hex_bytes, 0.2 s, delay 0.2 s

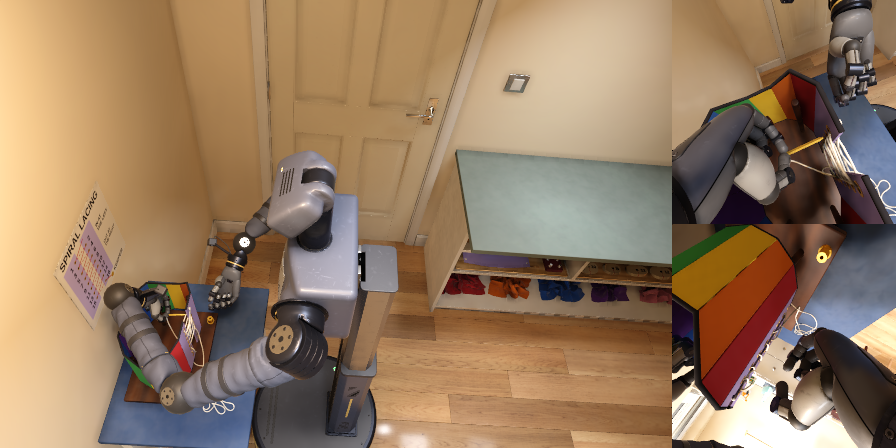R -286 1362 722, -33 -20 -92, -10 98 -18, 6, tips 18 32 107, 18 62 108, 6 44 74, -10 40 66, -22 39 59. L -402 1358 681, 32 91 -26, 3 -28 -96, 0, tips 17 -38 106, 19 -52 108, 7 -44 67, -10 -42 60, -21 -40 54. Base. Camera 1600, 6 79 61, 100 -7 0

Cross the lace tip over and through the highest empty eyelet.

86898C8507B680B83DEF6800800800800800800800800800800800800800800800785785979800800800FED80080080080B80C7F8800800800800800800800800800800800800
